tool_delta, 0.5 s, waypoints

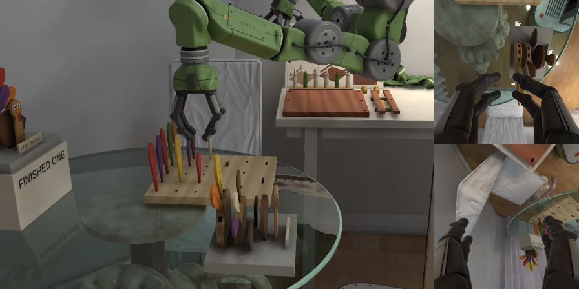R 177 320 2143, -51 83 -23, 40 0 -92, 126, tips 18 -74 147, 18 74 147, -18 74 147, -18 -74 147. L -52 372 1178, 1 100 -1, 99 -1 -16, 20, tips 18 18 147, 18 -18 147, -18 -18 146, -18 18 147. Base. Camera 651, -1 32 95, 100 3 0

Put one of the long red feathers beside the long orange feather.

R501500500500500500500i500500500m500500500r500500500 L663385527495465500499t500499500i500500500m500500500r500500500 B500500500
